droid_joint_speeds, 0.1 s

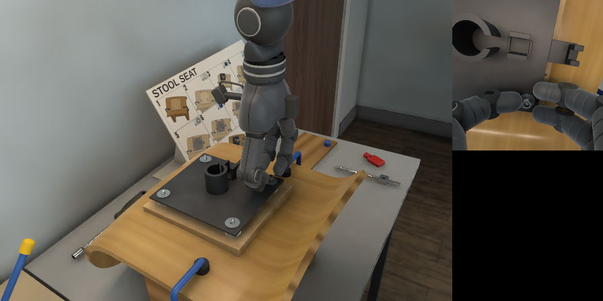R joints 13 131 -23 133 -58 24 -98, 408 -594 233, -1 0 -100, -72 -70 1, 11, tips 0 -18 159, 15 15 160, -15 17 160. Torso joints 599. Base. Camera 601 -107 625, -21 -81 -54, -95 29 -7

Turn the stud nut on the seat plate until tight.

[-0.10, 0.08, 0.02, -0.01, 0.12, 0.06, -1.77, 0.93, 0.000, 0.000, 0.000, 0.000, 0.000, 0.000, 0.000, 0.000, 0.000, -0.001, 0.000, 0.000, 0.00]
